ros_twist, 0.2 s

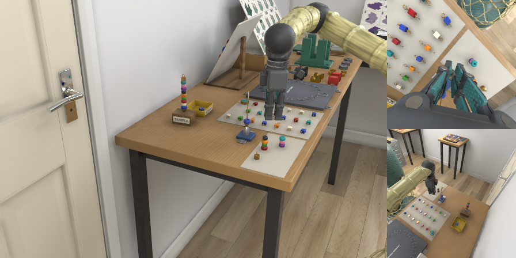R 569 -182 88, 0 0 -100, 1 100 0, 10. Base. Camera 740 942 569, 6 -90 -43, -100 -6 -1

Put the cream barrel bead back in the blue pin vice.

twist: {linear: {x: 0.057, y: -0.003, z: 0.208}, angular: {x: 0.00, y: 0.00, z: 0.00}}
gripper: {position: 0.007}
cmd_vel: {linear: {x: 0.000, y: 0.000}, angular: {z: 0.00}}
